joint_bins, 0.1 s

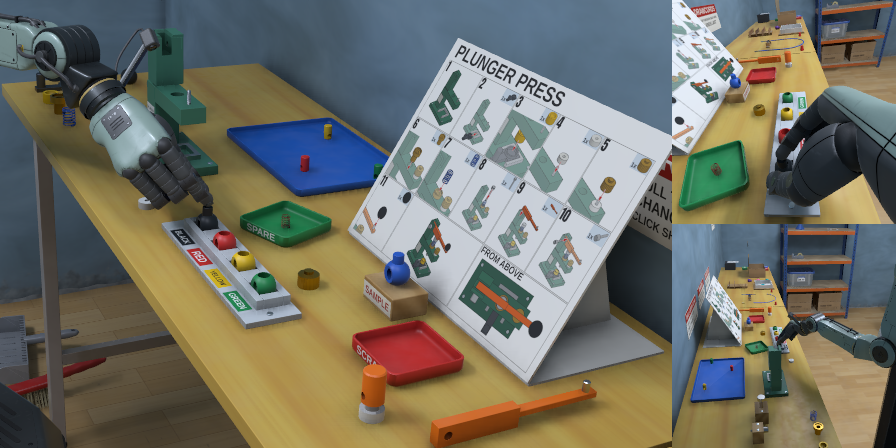R joints 83 -1 94 -5 -38 60, 182 -568 62, 52 -41 -75, -60 -80 3, 7, tips 19 36 149, 23 72 149, 8 52 90, -13 48 79. Torso joints 732. Camera -740 -1566 623, 71 58 -40, 65 -75 6

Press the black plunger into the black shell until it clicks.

128 128 128 128 128 128 24 128 128 128 128 129 129 128 128 128 128 128 128 128
